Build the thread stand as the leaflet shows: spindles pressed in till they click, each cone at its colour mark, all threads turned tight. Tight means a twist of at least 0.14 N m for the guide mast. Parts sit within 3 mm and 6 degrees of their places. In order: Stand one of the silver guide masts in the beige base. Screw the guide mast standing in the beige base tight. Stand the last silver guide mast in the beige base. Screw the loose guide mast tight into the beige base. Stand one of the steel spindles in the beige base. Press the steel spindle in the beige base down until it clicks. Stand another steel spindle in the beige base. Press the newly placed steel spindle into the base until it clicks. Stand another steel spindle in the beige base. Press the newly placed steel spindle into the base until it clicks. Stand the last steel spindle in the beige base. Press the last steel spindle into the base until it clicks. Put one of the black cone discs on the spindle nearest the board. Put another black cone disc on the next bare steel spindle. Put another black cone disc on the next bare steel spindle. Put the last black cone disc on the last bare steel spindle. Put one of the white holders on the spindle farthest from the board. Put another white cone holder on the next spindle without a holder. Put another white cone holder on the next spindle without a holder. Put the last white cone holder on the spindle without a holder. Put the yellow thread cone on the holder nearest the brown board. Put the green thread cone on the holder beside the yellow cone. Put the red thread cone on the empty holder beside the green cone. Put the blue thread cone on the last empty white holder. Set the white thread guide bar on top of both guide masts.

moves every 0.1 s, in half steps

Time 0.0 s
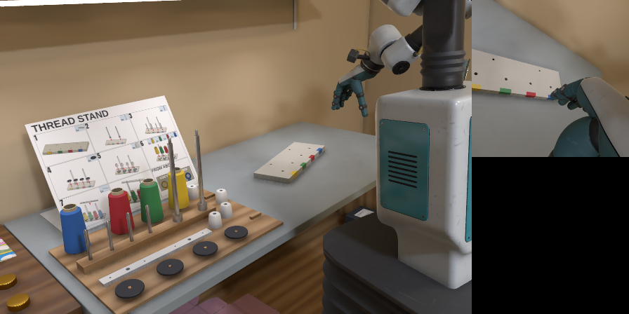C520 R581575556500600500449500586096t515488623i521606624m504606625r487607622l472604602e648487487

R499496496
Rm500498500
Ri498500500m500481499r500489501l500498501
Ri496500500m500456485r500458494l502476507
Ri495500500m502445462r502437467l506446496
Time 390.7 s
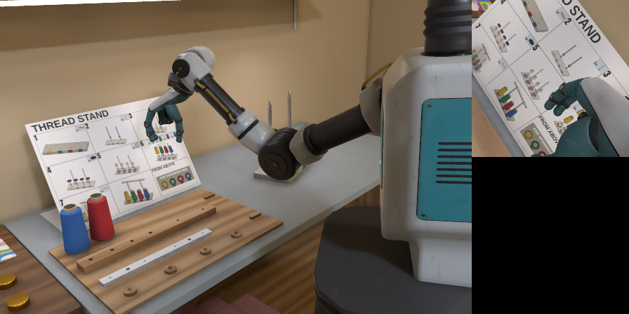C520 R448580519500600500406500534060t515510625i524584625m506585626r490540566l479539559e523581478

R415524385500494500500
R415524387500494500500
R415526385
R419524390501496502500
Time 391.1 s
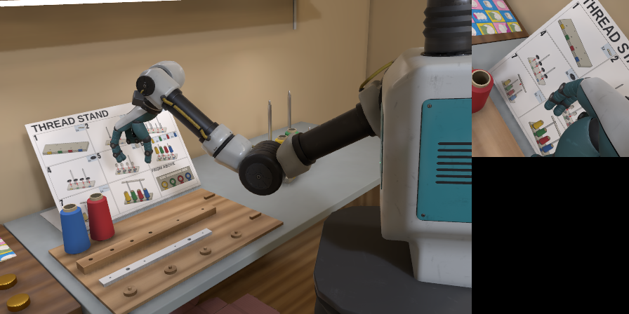C520 R431586497501600500405501531060t515510625i524584625m506585626r490540566l479539559e512580458

R423522397501496502500
R433520410
R446516429500498500500
R464510452
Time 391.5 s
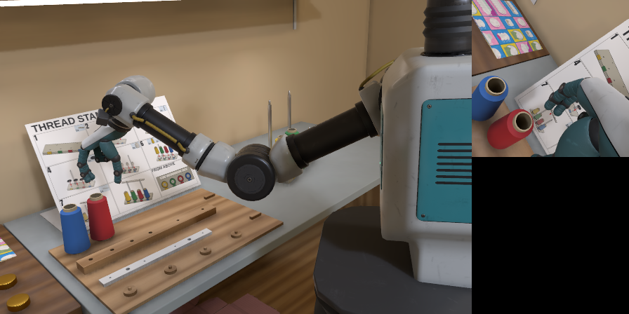C520 R417591480500600500404501529060t515510625i524584625m506585626r490540566l479539559e506576445

R479508469
R491502482501500502500
hold
hold
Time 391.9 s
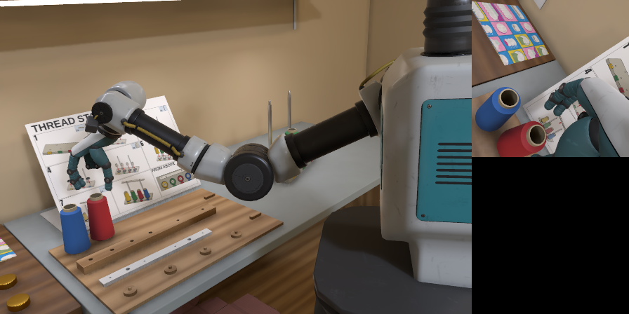C520 R414592476500600500404500529060t515510625i524584625m506585626r490540566l479539559e505575442

hold
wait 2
R500498500
hold
hold
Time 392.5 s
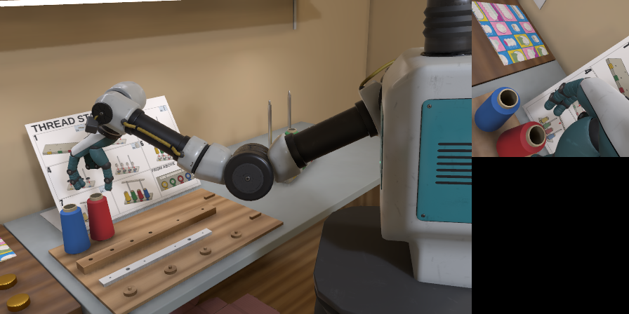C520 R414592476500600500404500529060t515510625i524584625m506585626r490540566l479539559e505575442

hold
R504512499
R504528499
R504546499
R501548497
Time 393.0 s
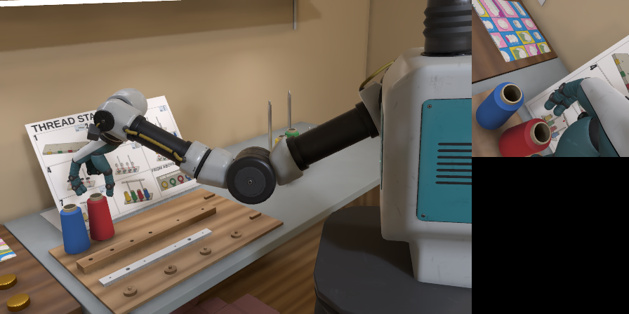C520 R414597476500600500404500529060t515510625i524584625m506585626r490540566l479539559e506577442

R503542497t500505500i500497500m500497500
R501526497t500503500
R503512497t500506500i500497500m500496500
Rt500500499i500499500m500499500
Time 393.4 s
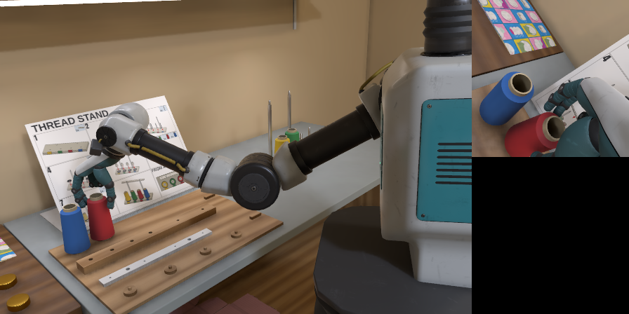C520 R414604476500600500404500529053t515513625i524581625m506582626r490540566l479539559e508580442

Rt500499500
Rt500504500i500495500m500495500
hold
Ri500495500m500494500
